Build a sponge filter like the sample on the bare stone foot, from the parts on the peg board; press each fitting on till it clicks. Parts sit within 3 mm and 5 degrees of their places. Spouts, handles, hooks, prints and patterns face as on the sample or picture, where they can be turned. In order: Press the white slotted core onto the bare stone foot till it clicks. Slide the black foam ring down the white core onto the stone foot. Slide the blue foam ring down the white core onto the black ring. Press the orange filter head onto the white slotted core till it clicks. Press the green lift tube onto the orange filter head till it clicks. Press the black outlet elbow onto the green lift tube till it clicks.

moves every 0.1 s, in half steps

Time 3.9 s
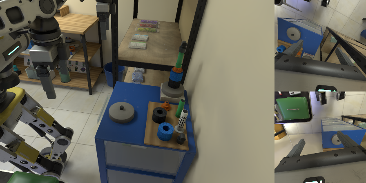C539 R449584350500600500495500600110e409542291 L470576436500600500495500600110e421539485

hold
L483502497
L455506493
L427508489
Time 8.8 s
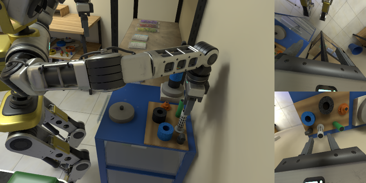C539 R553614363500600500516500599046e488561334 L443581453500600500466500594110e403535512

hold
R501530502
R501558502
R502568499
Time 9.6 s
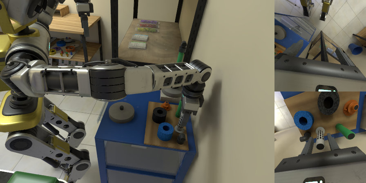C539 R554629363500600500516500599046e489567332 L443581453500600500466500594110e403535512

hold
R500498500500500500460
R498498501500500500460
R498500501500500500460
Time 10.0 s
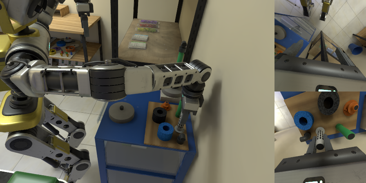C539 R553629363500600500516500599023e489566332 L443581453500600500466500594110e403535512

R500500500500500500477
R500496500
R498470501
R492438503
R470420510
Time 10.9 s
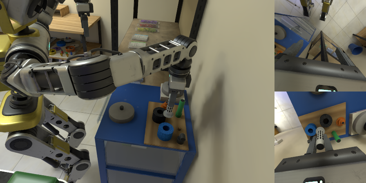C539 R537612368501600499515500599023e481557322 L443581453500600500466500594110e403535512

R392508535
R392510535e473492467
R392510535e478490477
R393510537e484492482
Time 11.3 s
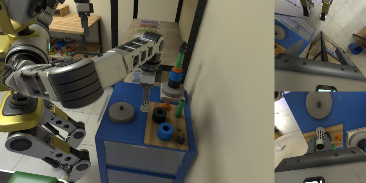C539 R514613376501600500515500599023e476556315 L443581453500600500466500594110e403535512

R396510534e489494488
R410516529e494494495
R428520523
R459514515
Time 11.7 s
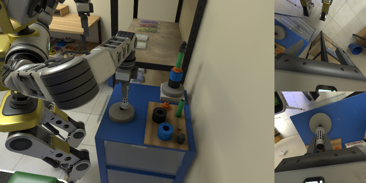C539 R495616382501600500515500599023e474555313 L443581453500600500466500594110e403534512

hold
hold
R500500500
R500502500
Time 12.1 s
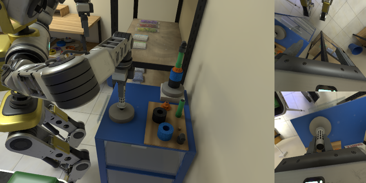C539 R493617383500600500516500599023e474555314 L443581453500600500466500594110e403535512

R500508500
R500516500
R500522500
R500528500
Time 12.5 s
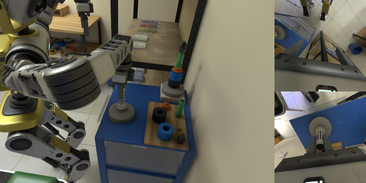C539 R493620383500600500516500599023e475556314 L443581453500600500466500594110e403535512

R500532500
R500532500
R500532500
R499540498
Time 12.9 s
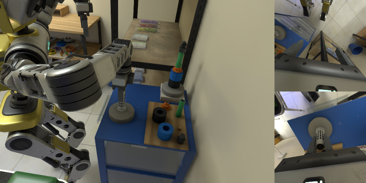C539 R493623383500600500516500599023e476557314 L443581453500600500466500594110e403534512

R499542498
R499538498
R499520498e498498501
R499500498
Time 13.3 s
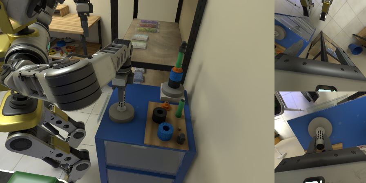C539 R493623383500600500516500599023e476557314 L443582453500600500466500594110e403535513

R499496498
hold
hold
hold
R500496500500500500523
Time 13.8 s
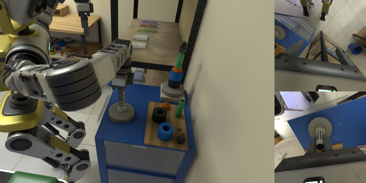C539 R493623383500600500516500599023e475556314 L444581453500600500466500594110e403535512

hold
hold
hold
R503496500500504500500
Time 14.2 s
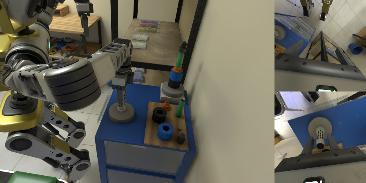C539 R493622383500600500516500599046e475556314 L443581453500600500466500594110e403535512

R509468498500518500500
R520444497500534500507
R550460493500548500500
R579496489500556500513
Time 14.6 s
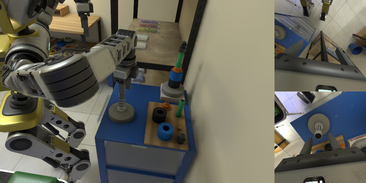C539 R498614382501600500538500593053e474554314 L443581453500600500466500594110e403535512

R594530486501554502500
R598546485500548500506
R600552484500546500500
R597552486499544498503
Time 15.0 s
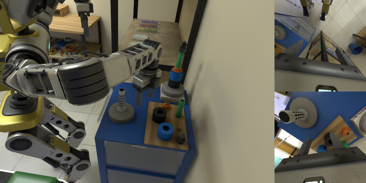C539 R519622379499600500569500572065e480558319 L443581453500600500466500594110e403535512

R587546486499538498500
R570536491500530497500
R541522495502518499500
hold
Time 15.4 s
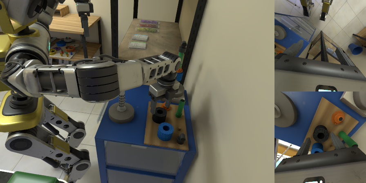C539 R533630377500600500584500555068e485562325 L444581453500600500466500594110e403535512

hold
hold
R500522500
R500544500
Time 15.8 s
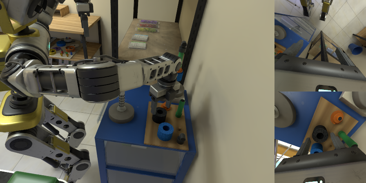C539 R534632377500600501584500555068e485562325 L443581453500600500466500594110e403535512

R499552498
R498546501e507526500
R498530501e506524498
R500514500e503516498
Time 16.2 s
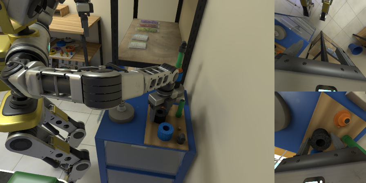C539 R533641377500600500584500554068e486567325 L443581453500600500466500594110e403535512

R500504500e502508499
hold
hold
R500500500500500500497
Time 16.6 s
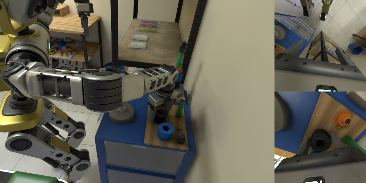C539 R533642377500600500584500555068e486568325 L443581453500600500466500594110e403535512

R500500500500500500496
hold
R500500500500500500497
hold
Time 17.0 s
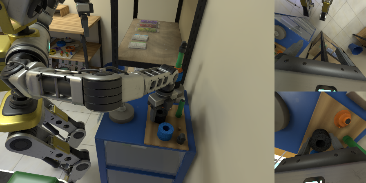C539 R533642377500600500584500555061e486568325 L443581453500600500466500594110e403535512

R500500500500500500497
hold
R500500500500500500497
hold
